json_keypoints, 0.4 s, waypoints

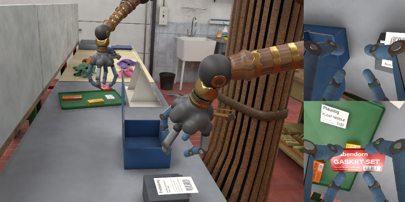R 554 -462 124, 1 -1 -100, 50 86 0, 70, tips 0 -45 177, 46 -3 177, -3 44 177, -44 3 177. L 544 378 167, 3 -45 -89, -43 80 -42, 64, tips 0 42 179, 42 0 179, 0 -42 178, -42 0 179. Base. Camera 951 1028 558, -41 -85 -33, -91 42 6
{"right": {"points": [552.8, -460.9, 243.7, 531.2, -500.4, 123.8, 576.3, -423.1, 123.6], "thumb": [0.0, -45.1, 177.0], "index": [46.0, -3.5, 177.1], "middle": [-2.6, 44.0, 177.0], "ring": [-44.4, 3.0, 177.1]}, "left": {"points": [540.9, 431.6, 273.8, 526.2, 411.1, 149.2, 562.2, 344.1, 184.2], "thumb": [0.0, 41.5, 178.9], "index": [41.8, 0.3, 178.6], "middle": [0.1, -41.8, 178.5], "ring": [-41.8, -0.4, 178.6]}, "base": [0.0, 0.0, 0.000]}

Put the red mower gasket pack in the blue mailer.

{"right": {"points": [529.3, -316.9, 255.7, 518.4, -352.5, 135.6, 539.6, -280.4, 135.8], "thumb": [0.0, -40.1, 175.3], "index": [38.2, -0.2, 174.4], "middle": [0.4, 36.7, 174.4], "ring": [-37.3, 0.3, 175.0]}, "left": {"points": [540.7, 431.7, 273.6, 526.1, 411.3, 148.9, 562.2, 344.1, 184.0], "thumb": [0.0, 42.2, 178.9], "index": [42.2, 0.3, 178.7], "middle": [0.1, -42.2, 178.6], "ring": [-42.2, -0.4, 178.7]}, "base": [0.0, -0.1, 0.000]}
